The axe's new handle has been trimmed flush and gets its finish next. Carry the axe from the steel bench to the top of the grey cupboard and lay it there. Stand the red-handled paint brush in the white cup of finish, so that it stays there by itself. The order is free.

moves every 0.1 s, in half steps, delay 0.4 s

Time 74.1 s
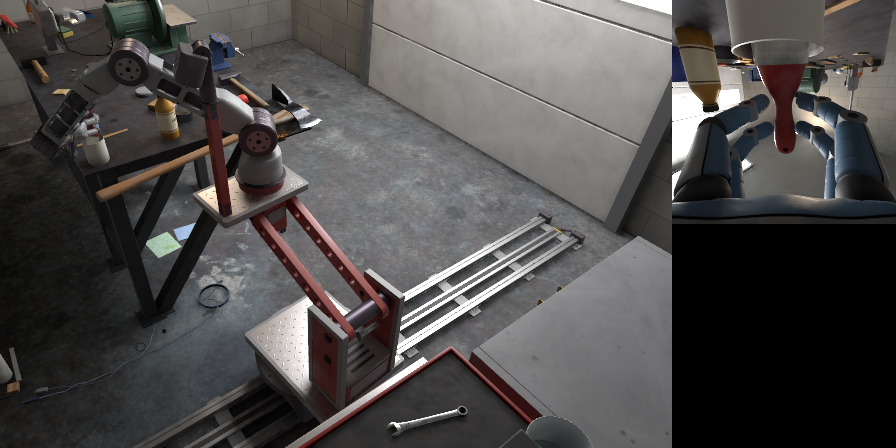C540 R290726662508522597400500508029t518476646i518522645m482521645r482478645e356652612

hold
Rm500502500
Ri500501500
Rm500501500
hold
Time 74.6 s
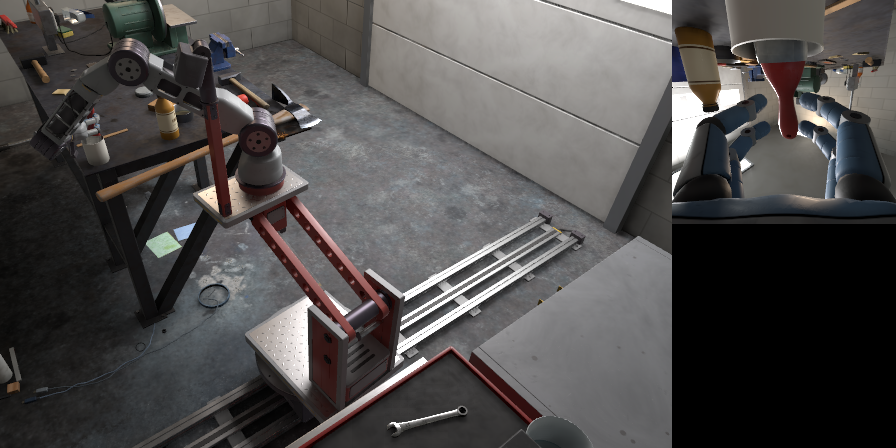C540 R290726662508522597400500508036t518474646i518526646m482525646r482474646e356652612

R498500496t500497500i500503500m500502500r500497500
R499498489t500496500i500504500m500504500r500495500
R499494480t500498500i500502500m500502500r500497500
R499486469497500499500t500496500i500504500m500505500r500496500
R503476458494502501500t500498500i500502500m500502500
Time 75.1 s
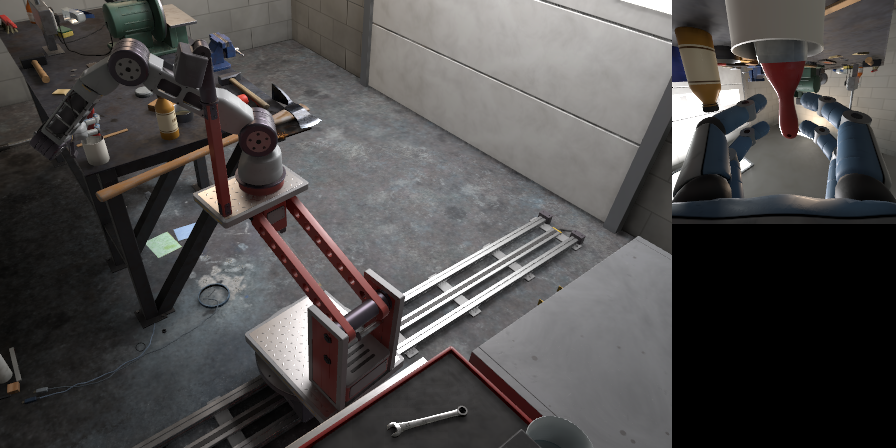C540 R290726662508522597400500508037t518474646i518527647m482527646r482474646e356652612

R513462451488502502500t500496500i500504500m500504500r500496500
R528452454481504503500t500498500i500502500m500502500r500498500
R548444466476504506500t500497500i500504500m500503500r500497500
R564444485471506506500i500502500
R582448507470508507500t500497500i500503500m500503500r500497500
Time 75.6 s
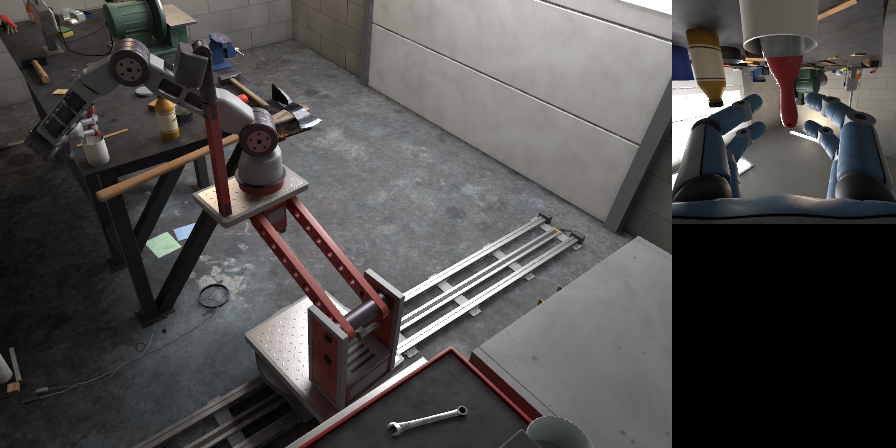C540 R290723654509525596400500509047t518469647i518531647m482532646r482468646e358651610

R593458526468508508500
R602466539468508508500t500497500i500503500m500503500r500497500
R603474546468508508500
R602482553470508507500t500497500i500503500m500503500r500497500
R601486556471508509500
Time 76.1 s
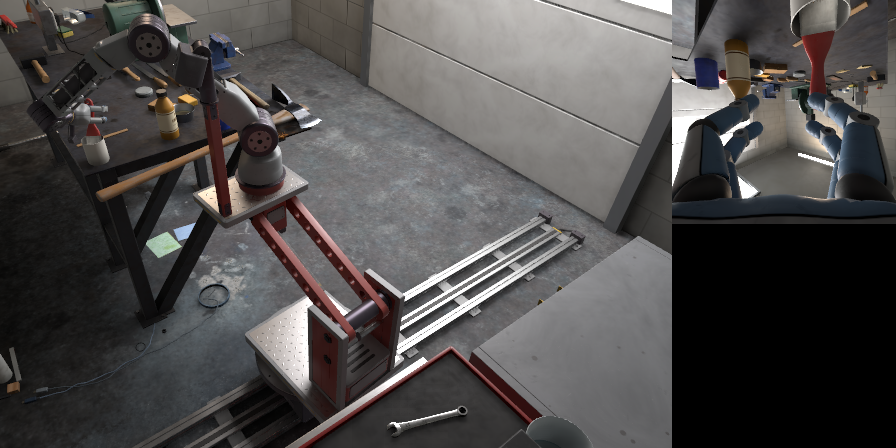C540 R305711650511546588401497514054t518465646i518535647m482535646r482465646e374634611

R602490557472508508500t500498500i500503500m500503500r500497500
R604492556472508508500t500498500
R602498557472510508500t500498500i500503500m500503500r500497500
R601500556473510509500t500498500
R601504556475510508500t500498500i500503500m500503500r500497500
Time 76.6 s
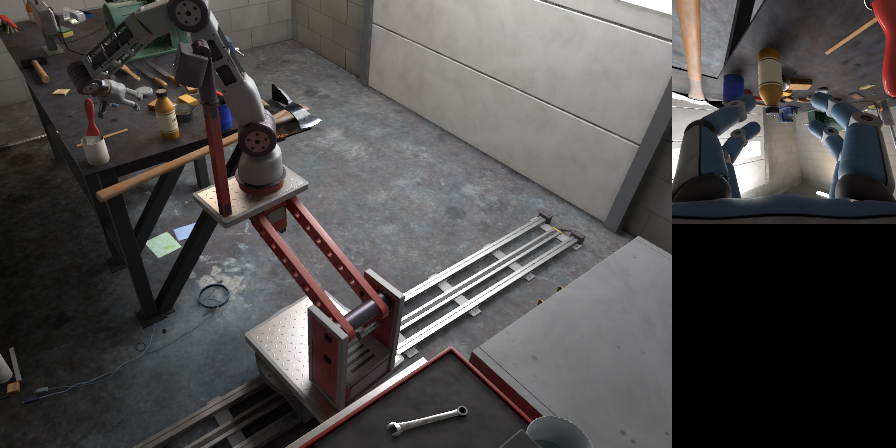C540 R328706660511567574402494520061t518461646i518538647m482538646r482462646e402617623

R604506556477510508500t500498500
R602510557480510508500t500497500i500503500m500503500r500498500
R601512556480510508500i500502500
R601516556480510508500t500497500i500502500m500502500r500498500
R600518558481510507500i500502500m500502500
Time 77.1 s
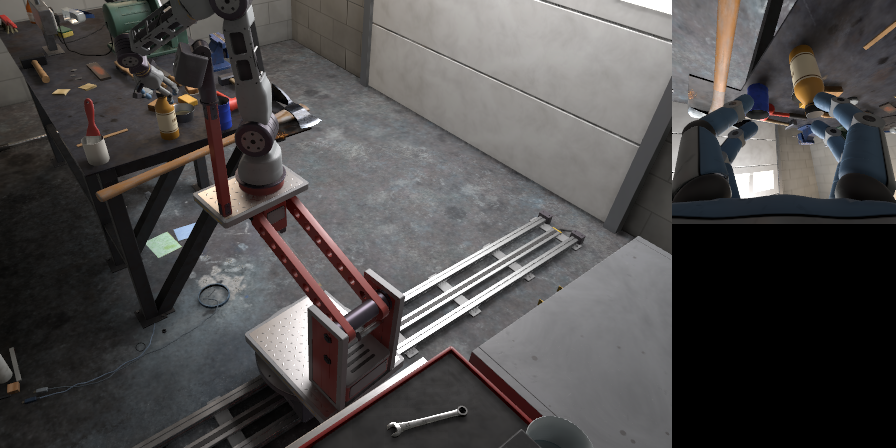C540 R357706675510584554405492530067t518459646i518542647m482542646r482458646e431610628

R599522559484512508500t500498500i500503500m500503500r500497500
R595526561484512508500i500502500
R594530564486512507500t500498500i500503500m500503500r500497500
R592530565486512507500i500502500
R591534566488512506500t500497500i500503500m500502500r500497500
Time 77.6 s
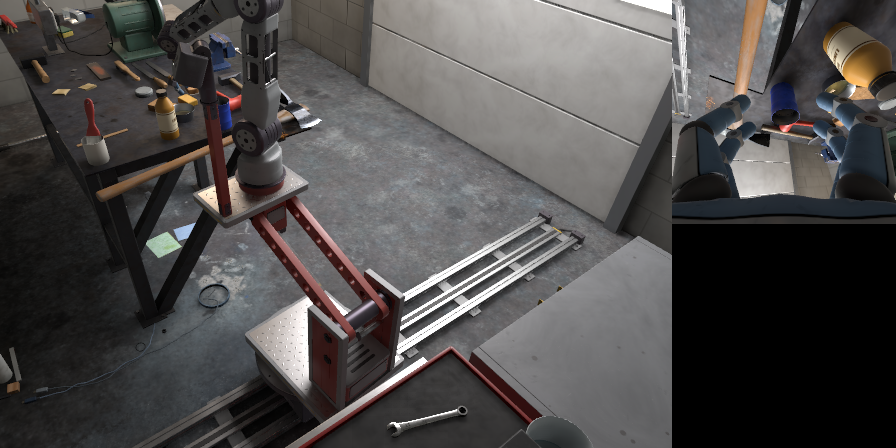C540 R382710688506593537409490539074t518455646i518545647m482544646r482456646e450610622

R589536566488514506500t500498500i500501500
R589540566489514506500t500497500i500502500m500502500r500497500
R589540566489514506500
R590544564491514505500
R587546563491514505500i500501500
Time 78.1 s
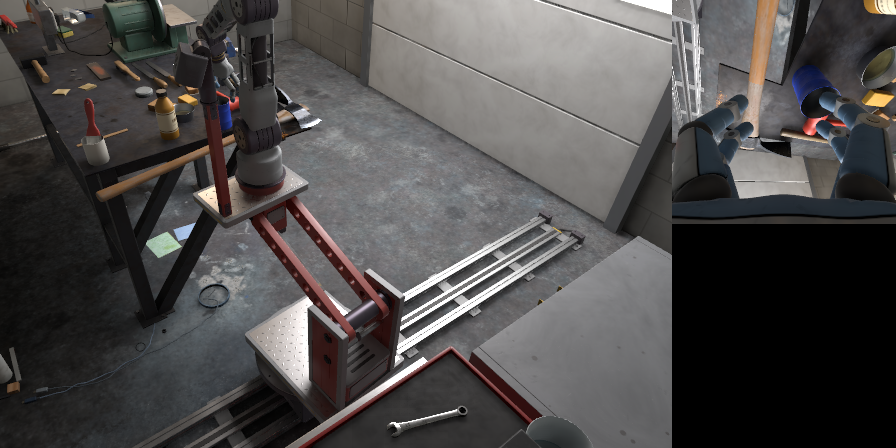C540 R406718704502597525414489550080t518452646i518548647m482548646r482452646e447610617

R585550559492514506500
R584556558492514506500
R580562551494514505500
R572566543495514503500
R559564535495512503500
